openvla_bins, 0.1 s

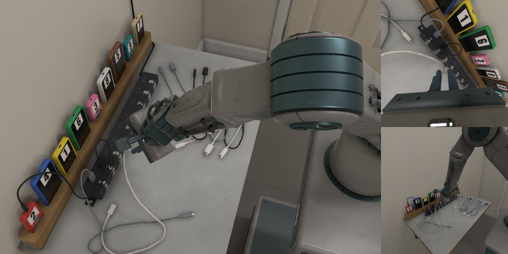R -134 43 936, -48 27 84, -50 -87 -1, 15. Base. Camera 891, -1 -58 -81

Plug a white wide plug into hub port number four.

126 126 131 120 129 139 0 128 128 128
